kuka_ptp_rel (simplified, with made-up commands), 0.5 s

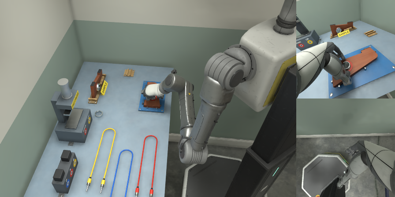R joints -41 48 -39 105 14 -32 114, 81 -330 632, -5 72 -69, 26 -66 -70, 104, tips 9 -10 133, 25 112 135, 6 113 135, -11 113 131. L joints -8 17 -29 122 -23 -84 86, 471 248 856, 25 -21 -95, -64 -77 0, 28, tips 15 -20 123, 17 -80 124, 7 -47 73, -10 -44 65. Torso joints 826. Base. Camera -371 835 1904, 58 -38 -72, -55 -83 0

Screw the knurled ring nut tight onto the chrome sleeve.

L: PTP_REL {A1 1.44, A2 -0.40, A3 0.69, A4 3.70, A5 0.80, A6 -4.62, A7 -2.32}
L: GRIP(30.3)
L: SET_thumb({thumb_x -0.2, thumb_y -1.0, thumb_z -1.0})
L: SET_middle({middle_x 0.0, middle_y 0.7, middle_z 4.8})
L: SET_ring({ring_x 0.1, ring_y 0.7, ring_z 3.4})
